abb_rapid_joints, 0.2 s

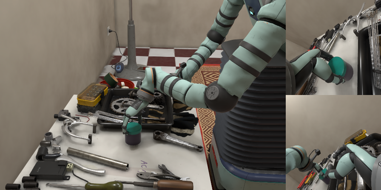R joints 32 35 -49 87 36 30 66, 505 -37 495, 17 99 0, 99 -17 0, 12, tips 14 22 90, 15 57 91, 6 36 62. L joints 53 22 -42 82 31 -113 136, 583 149 416, -1 0 -100, -66 -75 0, 60, tips 13 -5 105, 18 -78 107, 3 -76 105. Torso joints 24. Camera 483 937 969, 7 -88 -46, -100 -8 0
T_ROB_R: MoveAbsJ [32.1,35.1,-49.0,87.4,36.1,30.2,65.8], vmax, fine, tool0;
T_ROB_R: g_MoveTo 12.2;
T_ROB_R: Set_thumb [13.8,21.6,90.4];
T_ROB_R: Set_index [14.5,56.6,91.4];
T_ROB_R: Set_middle [5.6,36.2,61.8];
T_ROB_L: MoveAbsJ [52.9,22.0,-42.3,82.3,31.2,-113.4,135.9], vmax, fine, tool0;
T_ROB_L: g_MoveTo 59.7;
T_ROB_L: Set_thumb [12.8,-4.6,105.0];
T_ROB_L: Set_index [17.8,-77.6,107.1];
T_ROB_L: Set_middle [2.8,-76.3,104.7];
Set_torso [23.7];

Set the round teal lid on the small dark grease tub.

T_ROB_R: MoveAbsJ [32.0,35.2,-48.9,87.7,36.1,30.1,65.7], vmax, fine, tool0;
T_ROB_R: g_MoveTo 12.3;
T_ROB_R: Set_thumb [14.4,22.2,90.6];
T_ROB_R: Set_index [14.6,56.9,91.4];
T_ROB_R: Set_middle [5.6,36.1,61.1];
T_ROB_L: MoveAbsJ [52.9,23.0,-42.8,82.9,31.8,-111.6,134.0], vmax, fine, tool0;
T_ROB_L: g_MoveTo 44.9;
T_ROB_L: Set_thumb [14.3,-33.6,101.0];
T_ROB_L: Set_index [17.3,-62.8,108.0];
T_ROB_L: Set_middle [3.6,-63.3,103.5];
